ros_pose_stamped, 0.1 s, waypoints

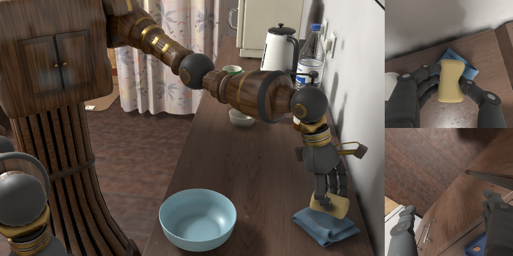R 699 -236 853, 0 0 -100, 0 100 0, 126, tips 0 -75 145, 23 74 147, 0 74 147, -23 74 147. L 824 372 882, 32 14 -94, 39 -92 0, 30, tips 0 24 144, 23 -23 146, 0 -24 146, -23 -24 146. Camera 1202 -276 1446, -72 50 -49, 57 82 0
right_pose: {position: {x: 0.6992, y: -0.2364, z: 0.8532}, orientation: {x: 0.000, y: -1.000, z: 0.000, w: 0.000}}
right_gripper: {position: 0.1261}
right_thumb: {thumb_x: 0.0000, thumb_y: -0.0753, thumb_z: 0.1451}
right_index: {index_x: 0.0230, index_y: 0.0736, index_z: 0.1467}
right_middle: {middle_x: 0.0000, middle_y: 0.0736, middle_z: 0.1467}
right_ring: {ring_x: -0.0230, ring_y: 0.0736, ring_z: 0.1467}
left_pose: {position: {x: 0.8238, y: 0.3716, z: 0.8815}, orientation: {x: -0.965, y: -0.196, z: -0.171, w: 0.037}}
left_gripper: {position: 0.0303}
left_thumb: {thumb_x: 0.0000, thumb_y: 0.0243, thumb_z: 0.1440}
left_index: {index_x: 0.0230, index_y: -0.0234, index_z: 0.1460}
left_middle: {middle_x: 0.0000, middle_y: -0.0237, middle_z: 0.1464}
left_ring: {ring_x: -0.0230, ring_y: -0.0237, ring_z: 0.1463}

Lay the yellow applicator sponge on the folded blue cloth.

right_pose: {position: {x: 0.6996, y: -0.2367, z: 0.8524}, orientation: {x: 0.000, y: -1.000, z: 0.000, w: 0.000}}
left_pose: {position: {x: 0.8240, y: 0.3715, z: 0.8621}, orientation: {x: -0.965, y: -0.194, z: -0.171, w: 0.035}}
left_gripper: {position: 0.0165}
left_thumb: {thumb_x: 0.0000, thumb_y: 0.0182, thumb_z: 0.1424}
left_index: {index_x: 0.0230, index_y: -0.0211, index_z: 0.1455}
left_middle: {middle_x: 0.0000, middle_y: -0.0201, middle_z: 0.1455}
left_ring: {ring_x: -0.0230, ring_y: -0.0208, ring_z: 0.1456}
